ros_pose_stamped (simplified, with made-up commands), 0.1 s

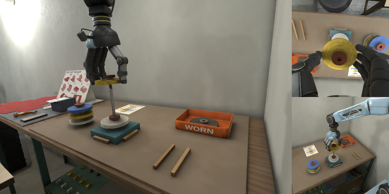R 631 113 233, 0 0 -100, 1 100 0, 105, tips 0 -68 176, 30 53 178, 0 60 178, -30 54 178. Base. Camera 230 -311 278, 81 54 -22, 54 -84 -7
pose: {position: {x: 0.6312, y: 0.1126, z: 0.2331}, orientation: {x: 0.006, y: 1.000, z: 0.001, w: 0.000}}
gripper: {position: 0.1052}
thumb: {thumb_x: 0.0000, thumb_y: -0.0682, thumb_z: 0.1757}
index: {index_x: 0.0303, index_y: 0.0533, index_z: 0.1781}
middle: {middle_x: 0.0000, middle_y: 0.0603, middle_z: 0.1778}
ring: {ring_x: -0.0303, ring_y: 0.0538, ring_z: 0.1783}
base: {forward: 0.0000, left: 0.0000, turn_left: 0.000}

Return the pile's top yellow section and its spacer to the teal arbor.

pose: {position: {x: 0.6313, y: 0.1127, z: 0.2259}, orientation: {x: 0.006, y: 1.000, z: 0.001, w: 0.000}}
gripper: {position: 0.0899}
thumb: {thumb_x: 0.0000, thumb_y: -0.0598, thumb_z: 0.1767}
index: {index_x: 0.0303, index_y: 0.0517, index_z: 0.1780}
middle: {middle_x: 0.0000, middle_y: 0.0512, middle_z: 0.1778}
ring: {ring_x: -0.0303, ring_y: 0.0513, ring_z: 0.1783}
base: {forward: -0.0001, left: 0.0000, turn_left: 0.000}
